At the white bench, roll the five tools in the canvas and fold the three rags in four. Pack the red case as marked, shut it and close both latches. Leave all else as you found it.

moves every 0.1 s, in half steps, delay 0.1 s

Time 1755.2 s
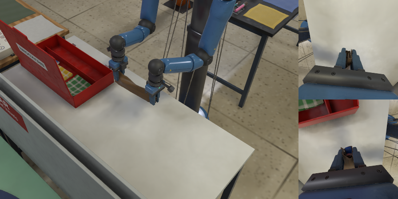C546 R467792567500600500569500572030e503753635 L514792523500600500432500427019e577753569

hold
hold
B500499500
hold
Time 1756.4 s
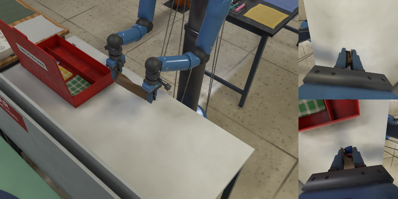C546 R463792570500600500569500572030e499753639 L510792526500600500432500427019e573753572

B500491500
B499490500
B499489500
B500490500
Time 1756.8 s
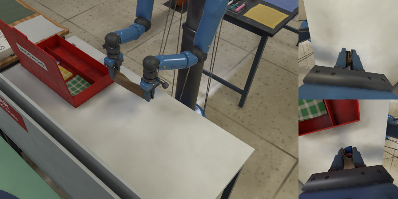C546 R460792573500600500569500572030e496753642 L508792529500600500432500427019e570753575

B500490499
B500490499
B500490500
B500491501
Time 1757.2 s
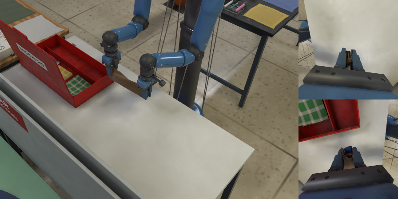C546 R456792576500600500569500572030e493753645 L504792532500600500431500427019e566753578

B500491500
B500491500
B500492500
B500493500
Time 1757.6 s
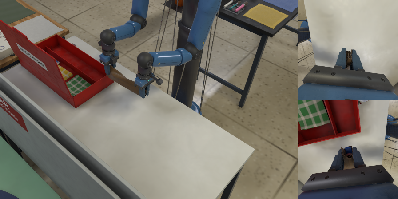C546 R453792579500600500569500572030e490753648 L501792535500600500431500427019e563753581

B500494499
B500495500
B500496500
hold
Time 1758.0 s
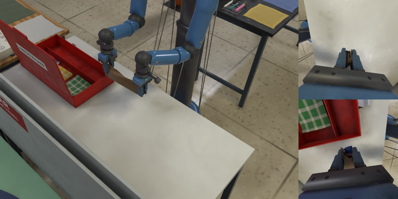C546 R451792581500600500569500572030e488753649 L499792537500600500431500427019e561753583

B500499500
hold
B500499500
B500498500
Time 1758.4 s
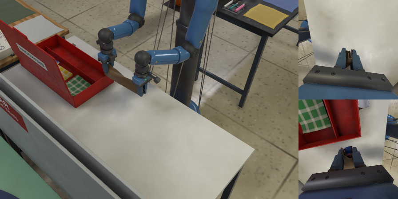C546 R451792581500600500569500572030e487753650 L498792537500600500431500427019e561753583

B500497500
B500496500
B500494500
B500493500
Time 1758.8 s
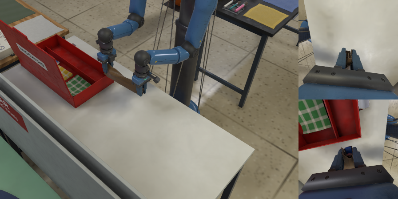C546 R450792582500600500569500572030e487753651 L498792538500600500431500427019e560753584

B500493500
B500493500
B500492500
B500491500
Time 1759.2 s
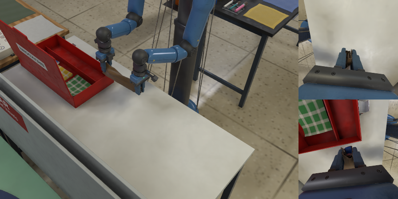C546 R448792584500600500569500572030e484753653 L495792540500600500431500427019e558753586

B499490500
B499490500
B500490499
B500490499
